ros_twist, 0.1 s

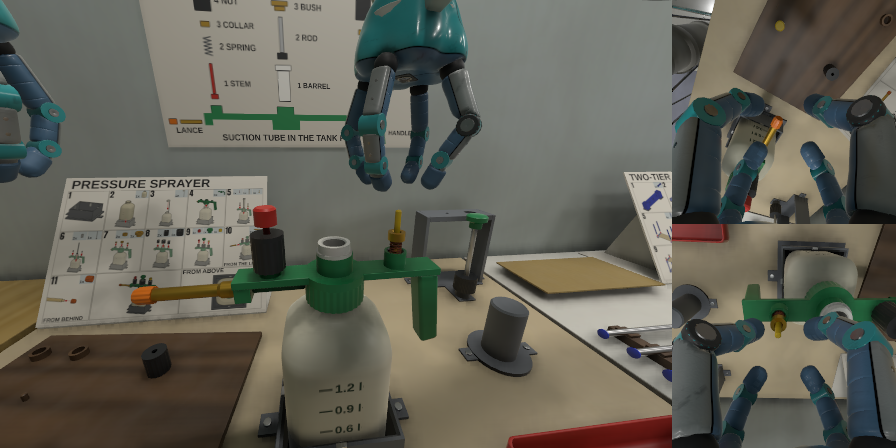R 339 -172 302, 0 1 -100, 87 50 0, 43, tips 0 -28 123, 28 0 123, 0 28 123, -29 0 123. L 398 122 314, 0 0 -100, 56 83 0, 44, tips 0 29 123, 28 0 123, 0 -28 123, -28 0 123. Base. Head -23 17. Camera 162 -37 321, 88 -38 -30, -39 -92 0

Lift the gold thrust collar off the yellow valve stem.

right_twist: {linear: {x: 0.000, y: 0.000, z: 0.000}, angular: {x: 0.00, y: 0.00, z: 0.00}}
right_gripper: {position: 0.044}
right_thumb: {thumb_x: 0.000, thumb_y: 0.000, thumb_z: 0.000}
right_index: {index_x: 0.000, index_y: 0.000, index_z: 0.000}
right_middle: {middle_x: 0.000, middle_y: 0.000, middle_z: 0.000}
right_ring: {ring_x: 0.000, ring_y: 0.000, ring_z: 0.000}
left_twist: {linear: {x: 0.000, y: 0.000, z: 0.000}, angular: {x: 0.00, y: 0.00, z: 0.00}}
left_gripper: {position: 0.044}
left_thumb: {thumb_x: 0.000, thumb_y: 0.000, thumb_z: 0.000}
left_index: {index_x: 0.000, index_y: 0.000, index_z: 0.000}
left_middle: {middle_x: 0.000, middle_y: 0.000, middle_z: 0.000}
left_ring: {ring_x: 0.000, ring_y: 0.000, ring_z: 0.000}
cmd_vel: {linear: {x: 0.000, y: 0.000}, angular: {z: 0.00}}
head: {pan: 0.00, tilt: 0.00}
